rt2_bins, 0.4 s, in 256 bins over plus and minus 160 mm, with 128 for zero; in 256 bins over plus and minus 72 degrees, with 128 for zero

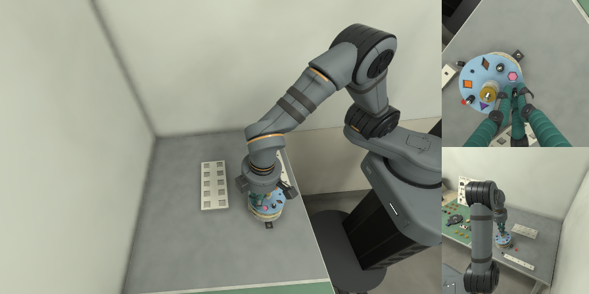R 519 31 89, 1 0 -100, 4 100 0, 12. Base. Camera 597 338 711, 3 -67 -74, -100 5 -9

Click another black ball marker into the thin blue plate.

0 128 128 128 128 128 128 202 128 128 128
